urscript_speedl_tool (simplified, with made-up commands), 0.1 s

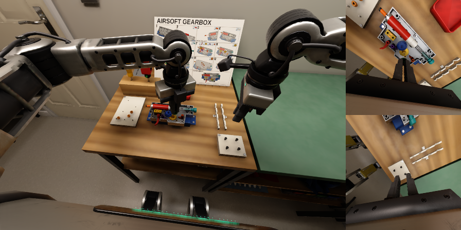R 193 287 226, 0 100 0, 37 0 93, 18. L 6 336 289, -1 100 0, 92 1 40, 6. Base. Head 6 52. Camera 439, 0 79 62, 100 0 0

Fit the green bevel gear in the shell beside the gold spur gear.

right: speedl(in_tool([0.000, 0.000, 0.000, 0.00, 0.00, 0.00]), a=5)
right: rq_move(214)
left: speedl(in_tool([-0.007, 0.016, 0.081, 0.00, 0.00, 0.00]), a=5)
left: rq_move(254)
set_base([0.000, 0.000, 0.00])
set_head([0.00, 0.00])
